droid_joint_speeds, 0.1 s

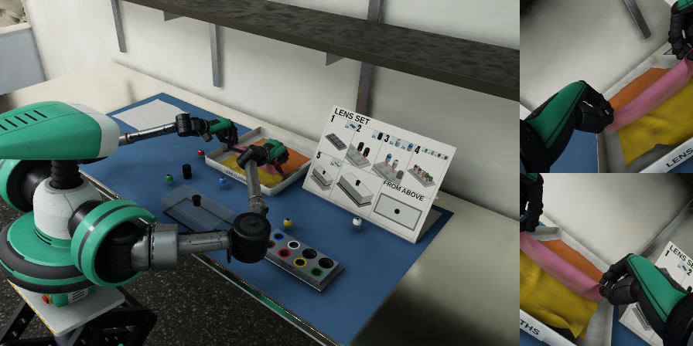R joints 91 40 -79 90 -146 46 -123, 716 -109 85, 47 12 -87, 86 16 49, 0, tips 16 42 123, 21 56 125, 4 57 125, -12 50 122, -28 53 109. L joints 80 33 -63 89 28 -55 49, 714 85 88, 47 -10 -88, -87 14 -48, 0, tips 15 -40 124, 21 -53 126, 4 -52 124, -13 -47 122, -28 -49 109. Torso joints 208. Base. Camera -289 -949 906, 62 56 -55, 67 -75 0

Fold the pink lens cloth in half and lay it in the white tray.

[0.00, 0.00, -0.05, 0.02, 0.10, 0.09, -0.06, 1.00, 0.000, 0.000, 0.000, 0.000, 0.000, 0.000, 0.000, 0.000, 0.000, 0.000, 0.000, 0.000, 0.000, 0.000, 0.000, -0.04, 0.00, -0.01, 0.01, 0.12, -0.09, -0.05, 1.00, 0.000, 0.000, 0.000, 0.000, 0.000, 0.000, 0.000, 0.000, 0.000, 0.000, 0.000, 0.000, 0.000, 0.000, 0.000, 0.000, 0.000, 0.000, 0.00]
